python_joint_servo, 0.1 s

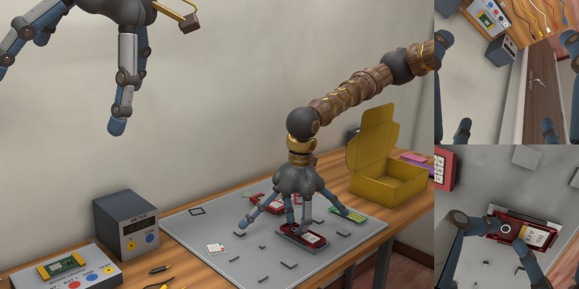R joints 44 70 -112 111 62 -79 -61, 554 -126 42, 0 -1 -100, -71 70 0, 33, tips 0 -25 176, 145 0 158, 0 28 178, -145 0 158. L joints -43 106 81 117 -82 -76 -87, 704 408 502, 48 14 -87, -87 19 -45, 195, tips 0 110 179, 110 0 179, 0 -110 179, -110 0 179. Torso joints 468. Camera 229 787 606, 50 -80 -34, -85 -53 1
right.servo_j([0.761, 1.215, -1.958, 1.939, 1.084, -1.371, -1.062])
right.gripper.move(0.033)
right.move_thumb(0.000, -0.025, 0.176)
right.move_index(0.145, 0.000, 0.158)
right.move_middle(0.000, 0.028, 0.178)
right.move_ring(-0.145, 0.000, 0.158)
left.servo_j([-0.746, 1.857, 1.413, 2.038, -1.438, -1.320, -1.525])
left.gripper.move(0.195)
left.move_thumb(0.000, 0.110, 0.179)
left.move_index(0.110, 0.000, 0.179)
left.move_middle(0.000, -0.110, 0.179)
left.move_ring(-0.110, 0.000, 0.179)
torso.move(0.468)

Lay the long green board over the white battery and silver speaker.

right.servo_j([0.777, 1.229, -1.942, 1.982, 1.075, -1.387, -1.027])
right.gripper.move(0.045)
right.move_thumb(0.000, -0.034, 0.179)
right.move_middle(0.000, 0.030, 0.179)
right.move_ring(-0.146, 0.000, 0.158)
